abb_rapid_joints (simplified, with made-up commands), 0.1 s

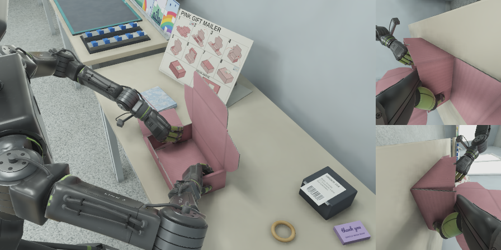R joints 82 44 -127 104 -39 -20 64, 507 -117 839, 73 3 -68, 1 100 6, 4, tips 14 36 123, 21 55 122, 5 55 126, -12 56 121, -28 57 110. L joints 44 50 -74 106 35 -27 -51, 511 133 843, 81 3 -58, 11 97 21, 0, tips 18 -40 124, 25 -54 127, 5 -51 124, -12 -49 120, -28 -49 109. Torso joints 456. Base. Camera 149 -746 1733, 32 68 -66, 90 -43 -1
T_ROB_R: MoveAbsJ [81.7,44.3,-127.1,103.8,-39.2,-19.7,64.2], v10, fine, tool0;
T_ROB_R: g_MoveTo 3.8;
T_ROB_R: Set_thumb [13.7,36.2,123.1];
T_ROB_R: Set_index [21.1,54.9,122.3];
T_ROB_R: Set_middle [5.2,55.1,125.7];
T_ROB_R: Set_ring [-12.1,56.5,121.1];
T_ROB_R: Set_little [-27.8,56.8,109.7];
T_ROB_L: MoveAbsJ [43.8,49.7,-74.0,105.9,35.3,-27.0,-51.2], v10, fine, tool0;
T_ROB_L: g_MoveTo 0.0;
T_ROB_L: Set_thumb [17.6,-40.4,123.8];
T_ROB_L: Set_index [24.7,-54.1,126.7];
T_ROB_L: Set_middle [4.6,-50.9,124.2];
T_ROB_L: Set_ring [-11.7,-49.0,120.4];
T_ROB_L: Set_little [-27.9,-49.2,109.1];
Set_torso [456.4];
Set_base [0.0,0.0,0.0];

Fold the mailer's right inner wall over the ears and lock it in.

T_ROB_R: MoveAbsJ [75.3,47.3,-120.0,102.6,-48.2,-17.2,67.5], v300, fine, tool0;
T_ROB_R: g_MoveTo 0.0;
T_ROB_R: Set_thumb [18.6,66.1,109.1];
T_ROB_R: Set_index [20.0,48.0,120.3];
T_ROB_R: Set_middle [5.1,44.3,120.4];
T_ROB_R: Set_ring [-11.6,53.3,119.9];
T_ROB_R: Set_little [-27.2,54.2,108.9];
T_ROB_L: MoveAbsJ [43.8,49.5,-74.0,105.7,35.0,-27.1,-51.3], v20, fine, tool0;
T_ROB_L: g_MoveTo 0.1;
T_ROB_L: Set_thumb [19.9,-68.1,110.6];
T_ROB_L: Set_index [19.0,-34.2,118.0];
T_ROB_L: Set_middle [4.8,-46.1,121.7];
T_ROB_L: Set_ring [-11.7,-48.8,120.3];
T_ROB_L: Set_little [-27.7,-49.9,109.1];
